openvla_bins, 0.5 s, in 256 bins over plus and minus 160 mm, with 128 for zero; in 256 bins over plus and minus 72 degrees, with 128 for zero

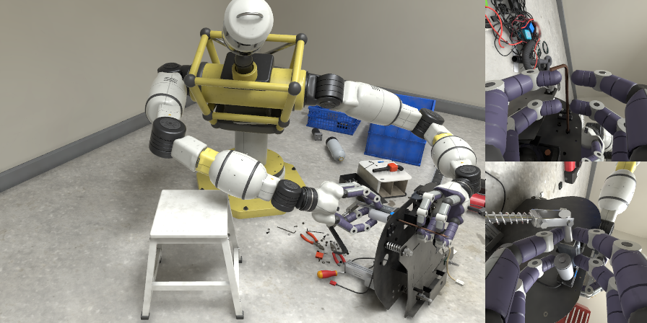R 459 174 1500, 93 18 32, 25 -95 -19, 12, tips 29 -15 234, 29 23 235, -29 28 234, -29 -32 234. L 596 228 1329, -68 48 -55, -21 -85 -48, 15, tips 30 20 211, 29 -20 211, -29 -20 211, -29 20 211. Camera 1221, 2 -87 -49

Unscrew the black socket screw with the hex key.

128 128 128 128 128 128 0 128 128 128 128 128 128 128 128 128 128 128 128 128 128 127 127 128 129 7 128 123 128 128 132 128 128 132 128 128 124 128
